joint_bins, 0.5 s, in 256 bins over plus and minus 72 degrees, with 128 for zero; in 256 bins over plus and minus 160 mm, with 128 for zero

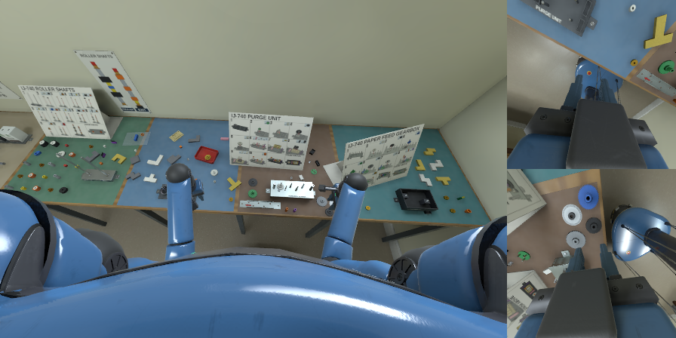R joints 23 -2 100 0 -98 68, 398 -347 902, 0 1 -100, -100 1 0, 32. L joints 9 -8 117 0 -108 8, 375 265 960, 0 0 -100, 30 -95 0, 33. Torso joints 817. Base. Camera 96 3 1726, 50 2 -87, 5 -100 0

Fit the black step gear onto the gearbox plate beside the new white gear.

134 128 115 128 141 122 88 128 128 128 128 128 128 91 128 128 128 128
